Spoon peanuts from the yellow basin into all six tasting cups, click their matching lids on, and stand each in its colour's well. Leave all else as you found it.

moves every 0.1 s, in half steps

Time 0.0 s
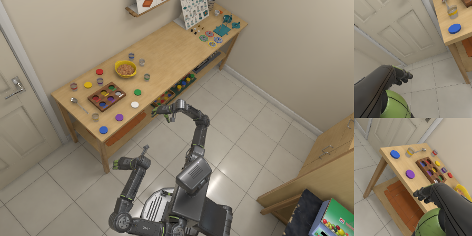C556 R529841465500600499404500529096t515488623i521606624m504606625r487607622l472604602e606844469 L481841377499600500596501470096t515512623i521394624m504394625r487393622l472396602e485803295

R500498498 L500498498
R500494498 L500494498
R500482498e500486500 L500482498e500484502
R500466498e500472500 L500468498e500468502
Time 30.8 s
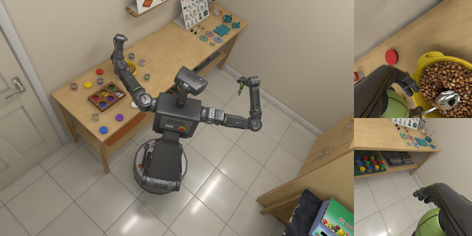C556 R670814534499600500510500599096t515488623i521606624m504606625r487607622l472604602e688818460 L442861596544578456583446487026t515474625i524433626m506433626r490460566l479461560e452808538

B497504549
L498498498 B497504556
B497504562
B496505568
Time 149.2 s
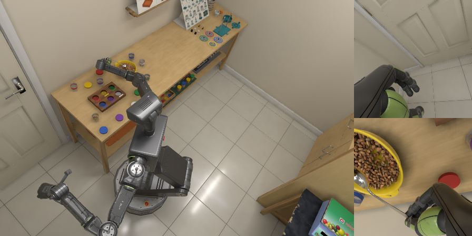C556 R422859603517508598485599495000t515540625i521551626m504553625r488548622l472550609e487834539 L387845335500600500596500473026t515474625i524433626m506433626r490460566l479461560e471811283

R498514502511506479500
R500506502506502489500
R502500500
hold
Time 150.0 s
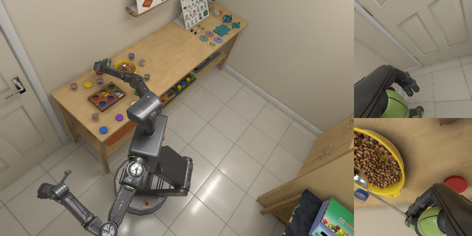C556 R422860603519503598492600499000t515540625i521551626m504553625r488548622l472550609e482835536 L387845335500600500596500473026t515474625i524433626m506433626r490460566l479461560e471811283

R499492494499492506500
R496484487498484514500
R494476483499478520500
R494474481499472524500e563482527
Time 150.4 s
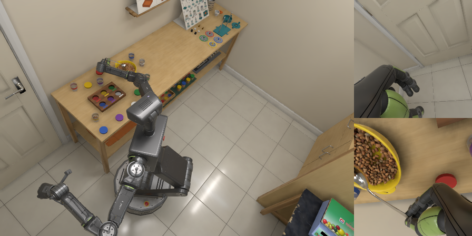C556 R420857600506505600481598496000t515540625i521551626m504553625r488548622l472550609e489834539 L387845335500600500596500473026t515474625i524433626m506433626r490460566l479461560e471811283

R496474481499470524500
R500474482499470524500
R502474482499470524500
R506474483499470524500
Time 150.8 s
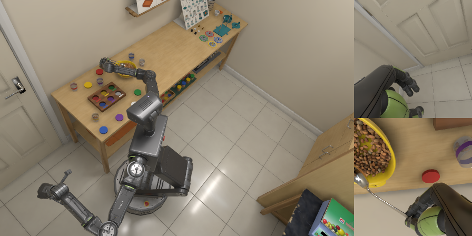C556 R419852596483505598465593489000t515540625i521551626m504553625r488548622l472550609e505829544 L387845335500600500596500473026t515474625i524433626m506433626r490460566l479461560e471811283

R510474483497470526500
R514476486497470526500
R517478490499470524500
R517482490499472524500
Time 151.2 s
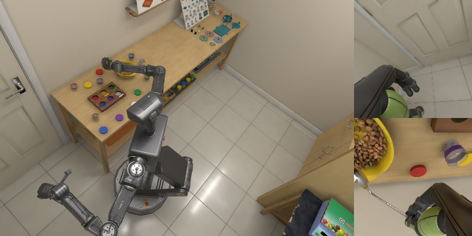C556 R421848593461502592452585478000t515540625i521551626m504553625r488548622l472550609e521817546 L387845335500600500596500473026t515474625i524433626m506433626r490460566l479461560e471811283

R517486494496478528500
R516494498492484531500
R516504502488490533500
R513514506488496531500
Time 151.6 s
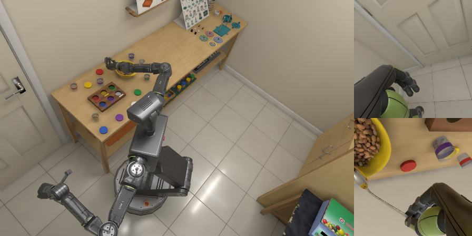C556 R425847593452498588436570467000t515540625i521551626m504553625r488548622l472550609e531805544 L387845335500600500596500473026t515474625i524433626m506433626r490460566l479461560e471811283

R508530503491500519500
R504544501497500506500
R506546503503500494500
R509540505506500489500
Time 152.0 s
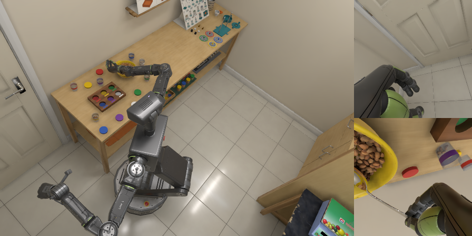C556 R426855593452498588434567466000t515540625i521551625m504553625r488549622l472550609e531807544 L387845335500600500596500473026t515474625i524433626m506433626r490460566l479461560e471811283

R517536508509500481500
R523532509511500475500
R523528509512500473500
R519526509511502475500
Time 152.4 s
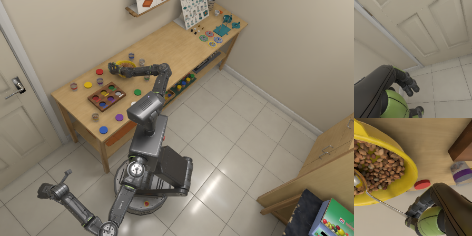C556 R430863596451499587448581472000t515540625i521551625m504553625r488549623l472550609e530808545 L387845335500600500596500473026t515474625i524433626m506433626r490460566l479461560e471811283

R513522506512502473500
R509518505512500471500
R500514500514500468500
R491508495515500466500
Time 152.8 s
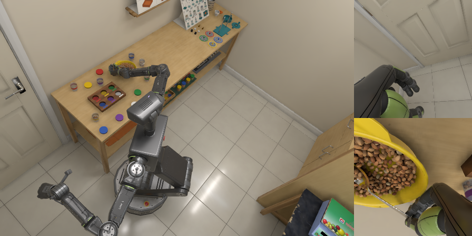C556 R431868596452501588468593481000t515540625i521551626m504553625r488548622l472550609e527810545 L387845335500600500596500473026t515474625i524433626m506433626r490460566l479461560e471811283

R489498492502496466500
R489490492492492469500
R491484493486488472500
R493482493483488476500
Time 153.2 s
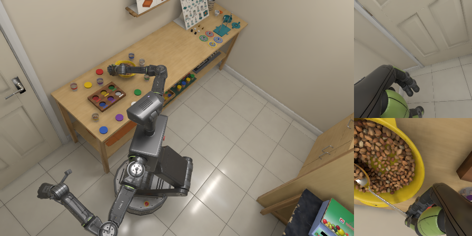C556 R429866595448517584490596474000t515540625i521551626m504553625r488547622l472550609e524814546 L387845335500600500596500473026t515474625i524433626m506433626r490460566l479461560e471811283

R496474497489494492500
R496470497497500510500
R500464500503506521500
R504460503507508527500
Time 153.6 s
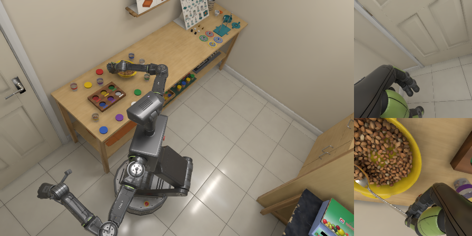C556 R428860595448515584482594472000t515540625i521551626m504553625r488547622l472550609e526812546 L387845335500600500596500473026t515474625i524433626m506433626r490460566l479461560e471811283

R506460501506510531500
R506464501508510529500
R500476498515512520500
R492490497524514513500
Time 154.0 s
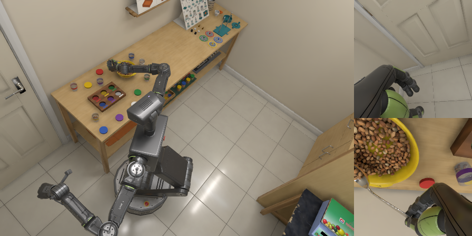C556 R429854595453500588464591480000t515540625i521551626m504553625r488548622l472550609e529808545 L387845335500600500596500473026t515474625i524433626m506433626r490460566l479461560e471811283

R486504496529516506500i498476487m500498498
R484510496531516498500
R485514494520508485500
R489514494506498473500
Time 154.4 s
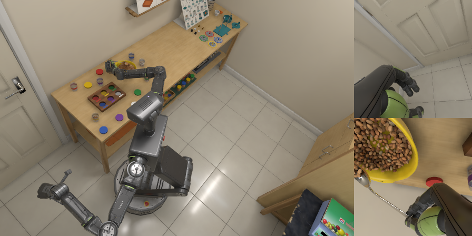C556 R426856594460485590468595502000t515540625i521551626m504552624r488547622l472550609e522817546 L387845335500600500596500473026t515474625i524433626m506433626r490460566l479461560e471811283

R493514495497494465500
R497516494493492465500
R497514494490492468500i498476487m500499500
R499510496491494475500
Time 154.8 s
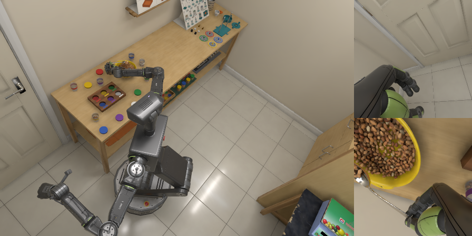C556 R425860593453500588492600495000t515540625i521552626m504553625r488547622l472550609e519820546 L387845335500600500596500473026t515474625i524433626m506433626r490460566l479461560e471811283

hold
R500500498499500496500
hold
hold
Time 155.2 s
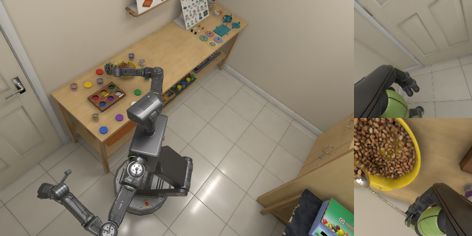C556 R425860593452503588496600494000t515540625i521551626m504553625r488547622l472550609e518820546 L387845335500600500596500473026t515474625i524433626m506433626r490460566l479461560e471811283

hold
hold
hold
hold
hold
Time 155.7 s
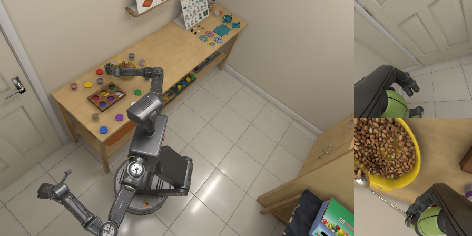C556 R425860593452503588495600494000t515540625i521551626m504553625r488547622l472550609e518820546 L387845335500600500596500473026t515474625i524433626m506433626r490460566l479461560e471811283

R483496480502496500500
R461496459502492500500
R441498440502490500500e460530497
R433498431500488498500e446530495
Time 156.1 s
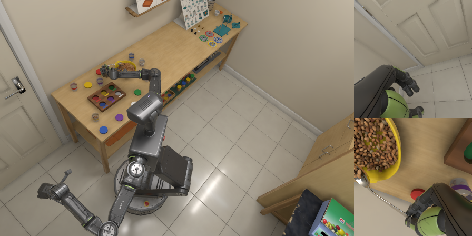C556 R415860583447503585496600494000t515540625i521551626m504553625r488547622l472550609e513824546 L387845335500600500596500473026t515474625i524433626m506433626r490460566l479461560e471811283

R427496426500486498500e443536490
R427496426502486500500e441540486
R429498426502488500500e440534484
R429498428502488500500e436534479
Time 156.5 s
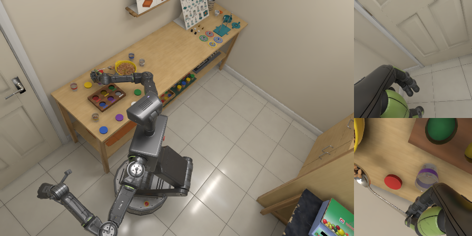C556 R399860567439502579497600495000t515540625i521551626m504553625r488547622l472550609e500832543 L387845335500600500596500473026t515474625i524433626m506433626r490460566l479461560e471811283

R429498428502486500500e438528478
R429498426500486500500
R429498426500486500500
R429498426500486500500
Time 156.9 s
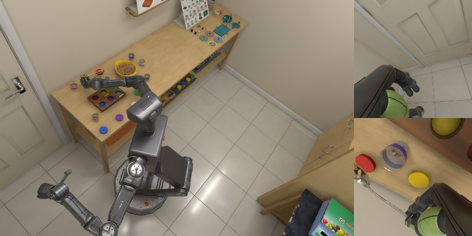C556 R382860551431502572497600495000t515540625i521551626m504553625r488547622l472550609e486838537 L387845335500600500596500473026t515474625i524433626m506433626r490460566l479461560e471811283

R429496426502486500500
R429496426502486500500
R429498428502486500500
R429498428500486500500
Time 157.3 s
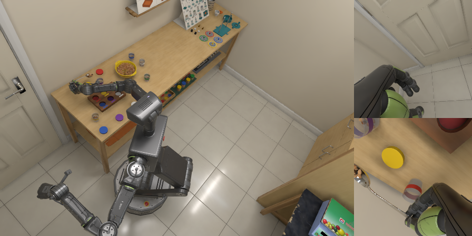C556 R366860534424501565498600496000t515540625i521551626m504553625r488547622l472550609e472841528 L387845335500600500596500473026t515474625i524433626m506433626r490460566l479461560e471811283

R431498428500486500500
R431498428500486502500
R429496428502486500500
R431498428502486500500
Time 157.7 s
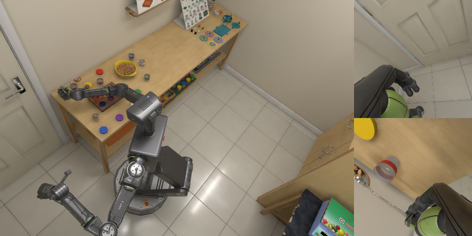C556 R352860520419500558498600496000t515540625i521551626m504553625r488547622l472550609e458841517 L387845335500600500596500473026t515474625i524433626m506433626r490460566l479461560e471811283

R441498440500488500500
R456498454500492500500
R477496475
R495496493500498500500
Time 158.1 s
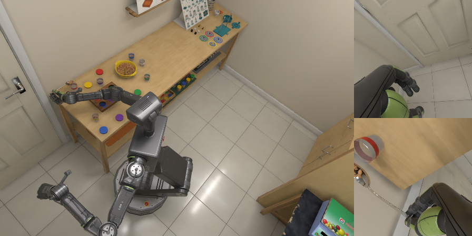C556 R341860509415500553498600496000t515540625i521551626m504553625r488547622l472550609e450839507 L387845335500600500596500473026t515474625i524433626m506433626r490460566l479461560e471811283

hold
hold
hold
hold
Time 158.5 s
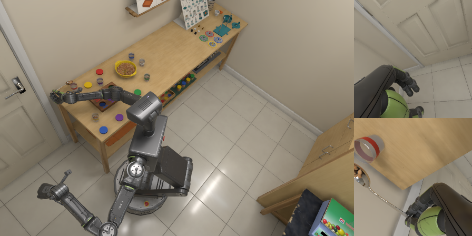C556 R341860509415500553498600496000t515540625i521551626m504553625r488547622l472550609e451839507 L387845335500600500596500473026t515474625i524433626m506433626r490460566l479461560e471811283

R504500503
hold
hold
hold
R506494503493500505500
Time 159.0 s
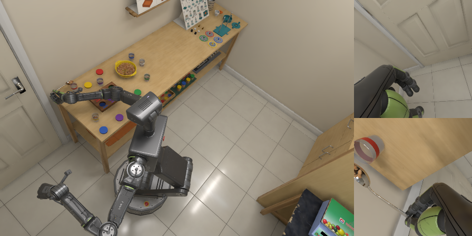C556 R342860509415500553498600496000t515540625i521551626m504553625r488547622l472550609e451839507 L387845335500600500596500473026t515474625i524433626m506433626r490460566l479461560e471811283

R508492503484500512500
R509492507476500517500
R509492507471498518500t502529486m500499500
R513486512473498519500
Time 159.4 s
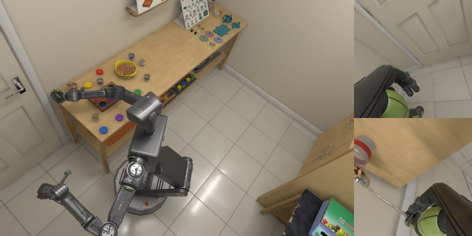C556 R343859510415500552487597480000t515540625i521551626m504553625r488547622l472550609e455842512 L387845335500600500596500473026t515474625i524433626m506433626r490460566l479461560e471811283

R514476514473498521500
R514470516473500521500
R516470518473500519500
R515472520473500519500
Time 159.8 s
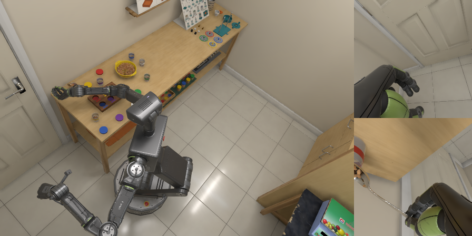C556 R346853513415498552474588461000t515540624i521551626m504553625r488548622l472550609e461844518 L387845335500600500596500473026t515474625i524433626m506433626r490460566l479461560e471811283

R515472522473500519500
R515474522475500519500
R517474522477500519500
R517476522476500517500
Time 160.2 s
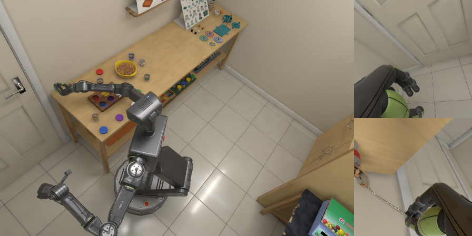C556 R348849517415497553464576446000t515540624i521551626m504553625r488548622l472550609e468845523 L387845335500600500596500473026t515474625i524433626m506433626r490460566l479461560e471811283

R519476525476498517500
R521478527475498519500
R522478529473500521500
R522478529471500520500
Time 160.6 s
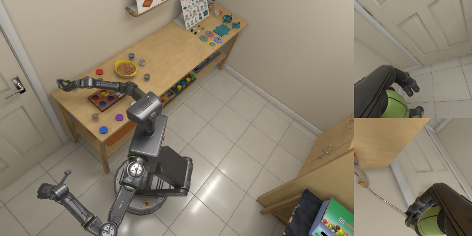C556 R353843524416496554454556431000t515540624i521551626m504553625r488548622l472550609e475847527 L387845335500600500596500473026t515474625i524433626m506433626r490460566l479461560e471811283

R524480531471500520500
R524484533473500521500
R524488533473500521500
R522490529476500517500
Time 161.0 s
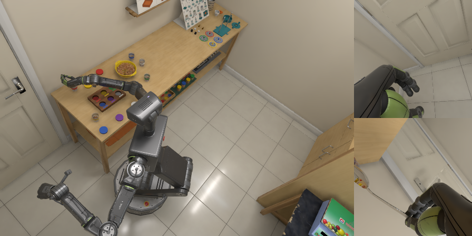C556 R357840531416495555447533422000t515540624i521551626m504553625r488548622l472550609e482849531 L387845335500600500596500473026t515474625i524433626m506433626r490460566l479461560e471811283

R519492523482500514500
R510494513491500509500
hold
hold
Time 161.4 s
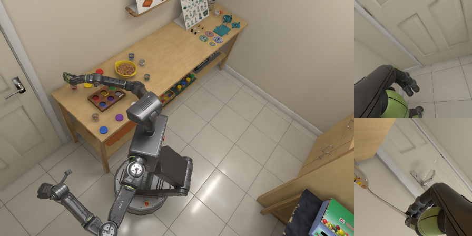C556 R360839534417494555445522419000t515540624i521551626m504553625r488548622l472550609e486849532 L387845335500600500596500473026t515474625i524433626m506433626r490460566l479461560e471811283

hold
hold
hold
R502478498t503528487i497477488r500496498
R502458498500500498500
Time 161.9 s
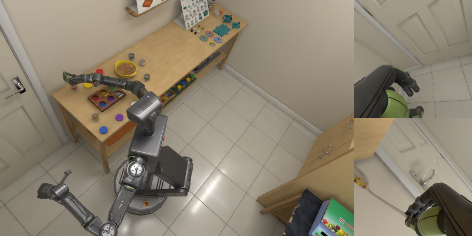C556 R360837534417494555445522420000t515540625i522551626m504553625r488548622l472550609e485849532 L387845335500600500596500473026t515474625i524433626m506433626r490460566l479461560e471811283

R497450492509500495500
R490458481515500490500r500497499
R489470478516500488500
R490482485513500490500
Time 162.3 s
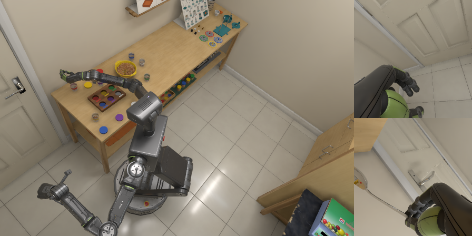C556 R357829530416495555447534422000t515540625i522551626m504553625r486548623l472550609e481844532 L387845335500600500596500473026t515474625i524433626m506433626r490460566l479461560e471811283

R495492493509500493500
R500496498
hold
hold
hold
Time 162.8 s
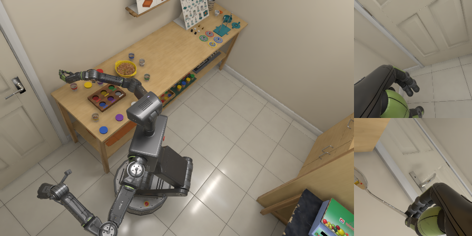C556 R357829530416495554448537423000t515540625i522551626m504553625r486548623l472550609e479843532 L387845335500600500596500473026t515474625i524433626m506433626r490460566l479461560e471811283

Re503488506
R502496500e508472515
Re510462519
Re510458519
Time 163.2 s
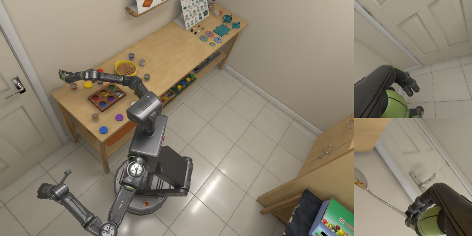C556 R357828530416495555448537423000t515540625i522551626m504553625r486548623l472550609e480838534 L387845335500600500596500473026t515474625i524433626m506433626r490460566l479461560e471811283

Re508458517
Rr502496498e508458515
Re508460513
Re503468508
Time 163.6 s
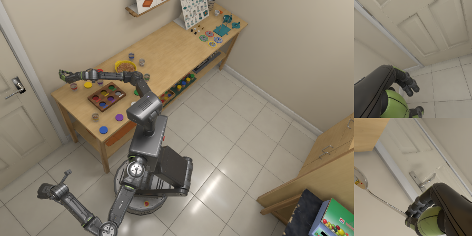C556 R357829530416495554448537423000t515540625i522551626m504553625r487548622l472550609e482829538 L387845335500600500596500473026t515474625i524433626m506433626r490460566l479461560e471811283

Re503472506
Re501478504
hold
R502498500
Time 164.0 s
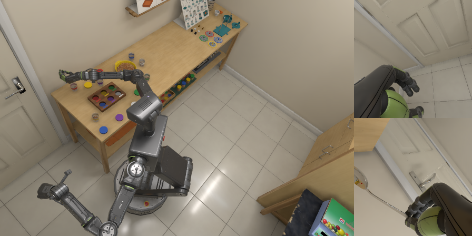C556 R357828530416495554448537423000t515540625i522551626m504553625r488548622l472550609e482825539 L387845335500600500596500473026t515474625i524433626m506433626r490460566l479461560e471811283

hold
hold
R504500499490504499500
R507504495480510497500
R510506489467514494500r501495497
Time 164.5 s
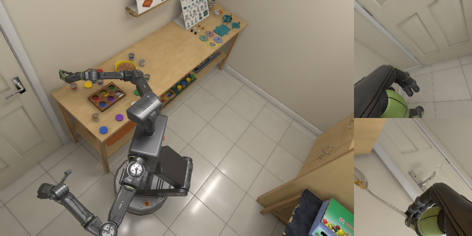C556 R357829529418500557446532422000t515540625i522551626m504553625r488548622l472550609e482826538 L387845335500600500596500473026t515474625i524433626m506433626r490460566l479461560e471811283

R512510485455518488500
R512510485449520487500
R514512488449522487500
R514514488447524489500
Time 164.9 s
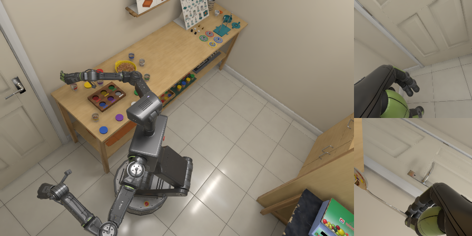C556 R360833527428529563436510424000t515540625i522551626m504553625r488548622l472550609e480828537 L387845335500600500596500473026t515474625i524433626m506433626r490460566l479461560e471811283

R512512487447526489500
R512512487447526487500
R512514487449526487500
R511514489449528489500e487502492
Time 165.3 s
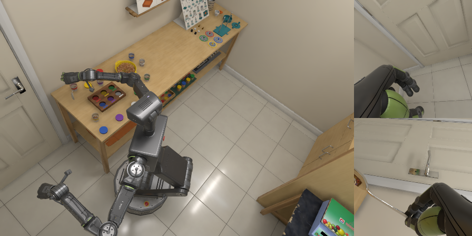C556 R363838524445560558422489438000t515540625i522551626m504553625r488548622l472550609e476830535 L387845335500600500596500473026t515474625i524433626m506433626r490460566l479461560e471811283

R511514489449530489500
R513514492451530489500
R513514492451532489500
R513516492451534489500
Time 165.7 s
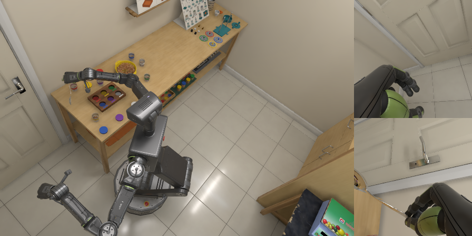C556 R366842521463583542409478464000t515540625i522551626m504553625r488548622l472550609e473831533 L387845335500600500596500473026t515474625i524433626m506433626r490460566l479461560e471811283

R511518491453534490500
R511518491455534488500
R513516494455536488500
R513518492455538488500
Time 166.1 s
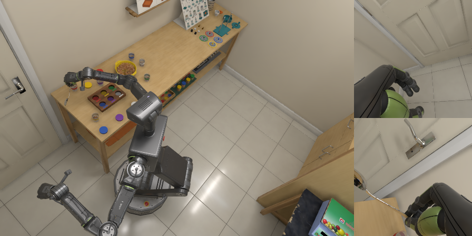C556 R369847518479596518402479497000t515540625i522551626m504553625r488548622l472550609e471833531 L387845335500600500596500473026t515474625i524433626m506433626r490460566l479461560e471811283

R513518492457540488500
R515520494459542489500
R515520492461542489500
R515520492461544489500e495508493
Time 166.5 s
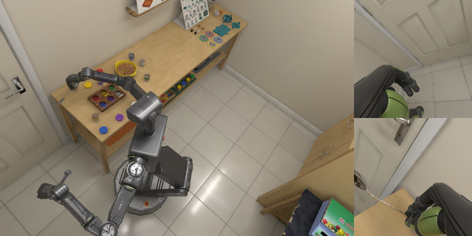C556 R372852515490599492406493532000t515540625i522551626m504553625r488548622l472550609e469835528 L387845335500600500596500473026t515474625i524433626m506433626r490460566l479461560e471811283

R515520492461544487500e495506493
R515522492463546487500e495508493
R515522490465546487500
R517522490467546488500
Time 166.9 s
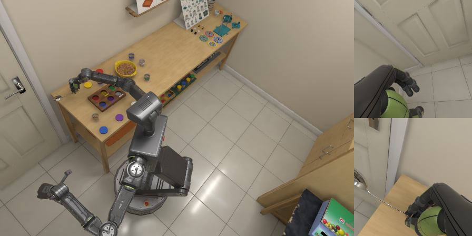C556 R375857513492594468422514561000t515540625i522551626m504553625r488548622l472550609e468837527 L387845335500600500596500473026t515474625i524433626m506433626r490460566l479461560e471812283

R517522492470548486500
R517524490472550484500
R518524488472550484500
R518524488474552484500
